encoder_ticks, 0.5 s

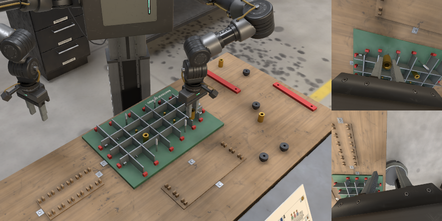R joints 112 57 -121 124 -73 3 -161, 420 -379 204, 0 0 -100, -70 -71 0, 50. L joints 94 27 -111 116 -71 -6 29, 444 185 133, 0 0 -100, 51 -86 0, 23. Torso joints 841. Base. Camera 1470 -137 1124, -72 15 -68, 20 98 1
3322,2695,666,3456,1220,2081,215,50,3114,2350,780,3373,1242,1983,2378,23,841,0,0,2048

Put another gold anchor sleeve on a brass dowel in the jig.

3330,2695,669,3459,1214,2088,218,50,3126,2086,792,3292,1260,2025,2565,0,836,0,0,2048
